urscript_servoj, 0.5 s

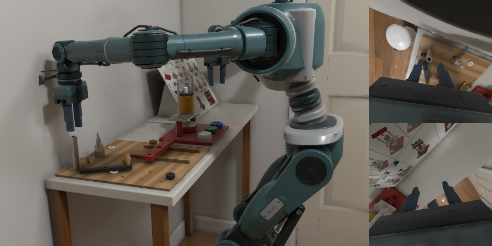R joints 104 85 -106 122 -90 87 -114, 349 -370 152, 0 0 -100, -48 -88 0, 59. L joints 91 51 -95 70 -88 86 -154, 551 380 146, 0 -1 -100, 12 -99 1, 37. Torso joints 354. Base. Camera -170 1353 455, 35 -90 -26, -93 -36 -3
servoj([1.8094, 1.4796, -1.8512, 2.1352, -1.5786, 1.5200, -1.9882]) # right
rq_move(118) # right
servoj([1.5885, 0.8911, -1.6509, 1.2164, -1.5321, 1.5097, -2.6938]) # left
rq_move(168) # left
set_torso([0.354])
set_base([0.000, 0.000, 0.0000])

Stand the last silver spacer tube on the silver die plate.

servoj([1.5745, 0.8851, -1.6528, 1.1909, -1.5387, 1.4942, -2.7130]) # left
set_base([0.000, 0.000, 0.0001])
